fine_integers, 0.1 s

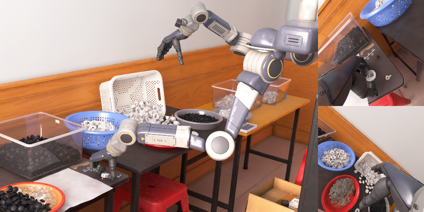R 577 25 365, 0 0 -100, 100 0 0, 96, tips 15 -12 123, 21 106 124, 4 106 125, -13 107 122, -28 104 102. L 508 488 1, -1 0 -100, -100 1 1, 20, tips 16 -22 106, 17 -71 107, 6 -44 73, -10 -40 66, -22 -39 60. Camera -501 1616 717, 55 -79 -28, -81 -59 7
57721,2485,36463,-22210,-22217,43,9600,1492,-1201,12307,2112,10563,12425,393,10632,12533,-1256,10667,12163,-2816,10435,10223,50845,48804,76,22094,-22296,-90,2038,1636,-2180,10635,1705,-7074,10728,626,-4361,7347,-986,-4002,6630,-2153,-3900,5976

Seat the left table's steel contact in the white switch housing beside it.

57730,2501,36466,-22210,-22221,23,9600,1492,-1200,12307,2112,10562,12425,393,10631,12533,-1256,10666,12164,-2816,10434,10224,50802,48819,-32,22083,-22282,-92,1705,1716,-2286,10634,1705,-6574,10728,624,-4343,7474,-971,-4012,6671,-2045,-3904,5981
